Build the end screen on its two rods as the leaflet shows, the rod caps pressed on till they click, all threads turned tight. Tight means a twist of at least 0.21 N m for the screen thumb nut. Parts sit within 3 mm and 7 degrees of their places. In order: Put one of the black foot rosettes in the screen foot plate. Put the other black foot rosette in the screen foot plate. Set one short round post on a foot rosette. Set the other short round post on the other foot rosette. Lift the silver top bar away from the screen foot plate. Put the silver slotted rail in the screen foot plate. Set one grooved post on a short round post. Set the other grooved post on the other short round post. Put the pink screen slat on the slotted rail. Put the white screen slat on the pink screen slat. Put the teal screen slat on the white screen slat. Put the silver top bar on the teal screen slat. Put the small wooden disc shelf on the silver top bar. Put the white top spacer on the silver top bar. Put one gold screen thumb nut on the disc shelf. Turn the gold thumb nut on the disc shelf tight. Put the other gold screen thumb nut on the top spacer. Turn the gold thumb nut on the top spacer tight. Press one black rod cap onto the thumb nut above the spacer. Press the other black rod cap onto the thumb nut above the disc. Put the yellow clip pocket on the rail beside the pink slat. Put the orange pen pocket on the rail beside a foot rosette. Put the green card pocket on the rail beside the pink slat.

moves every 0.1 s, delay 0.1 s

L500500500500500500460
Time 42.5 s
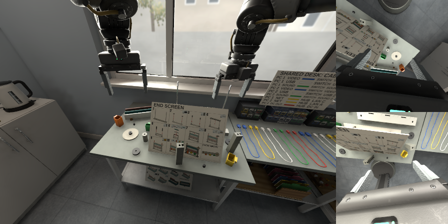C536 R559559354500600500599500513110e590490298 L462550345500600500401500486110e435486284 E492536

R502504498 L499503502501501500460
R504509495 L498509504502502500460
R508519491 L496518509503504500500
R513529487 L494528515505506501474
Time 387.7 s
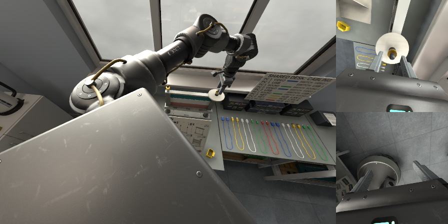C557 R555747152500600500482500402110e585622136 L581641381500600500514500599053e527552359 E555557

hold
hold
hold
L500496500
L500489500
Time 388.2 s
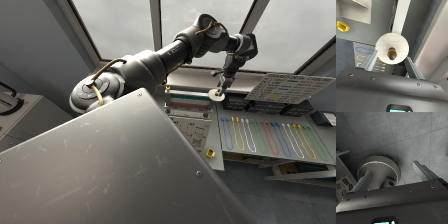C557 R555747152500600500482500402110e585622136 L581641381500600500514500599075e527552359 E555557

L504483493500501500500
L511479482500502499500
L514487467500504498500e501486498
L512502455500505498500e500493499
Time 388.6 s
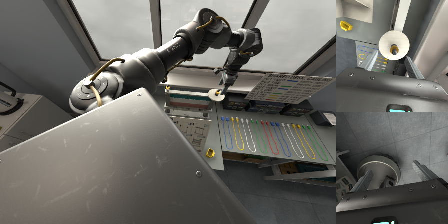C557 R555747151500600499482499402110e585622136 L584635377501600500515500599075e527548359 E555557

L507516449499505498500
L502525450499505498500
L499530453499506497500
L496533454499506497500
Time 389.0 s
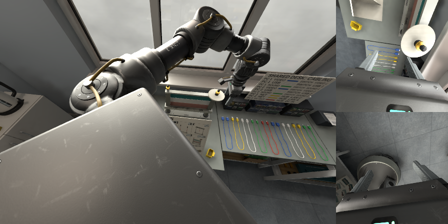C557 R555747152500600500482500402110e585622136 L587639358504600500522500598075e527548359 E555557

L494534455498506497500
L493535455498506497500
L492536456499506497500
L491536457499506497500
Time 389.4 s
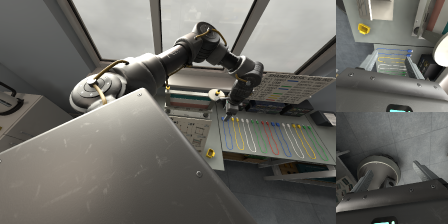C557 R555747152500600500482500402110e585622136 L584654338508600497531500595075e527558359 E555557

L489537458499507497500e506525491
L487538458498506497500
L486538460498506497500
L484540461499506498500
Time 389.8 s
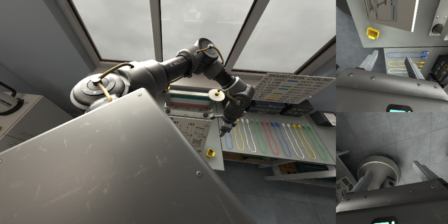C557 R555747152500600500482500402110e585622136 L580669321512599495539500592075e530569355 E555557

L482540466499506498500
L479543469499506498500e497533489
L482543475499505497500e495532489
L487542482499504498500e494531489
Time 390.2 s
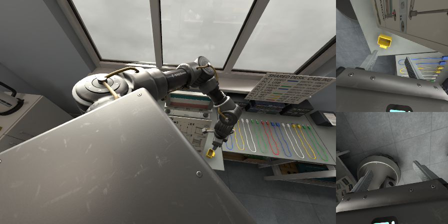C557 R555747152500600500482500402110e585622136 L571689304514599492548500588075e529587349 E555557

L493536489499503498500e495526490
L498526495499502499500
L501515499
hold
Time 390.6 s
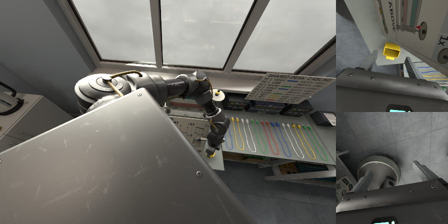C557 R555747152500600500482500402110e585622136 L569702300516598490551500586075e528595345 E555557

hold
L500499500
hold
L501503499
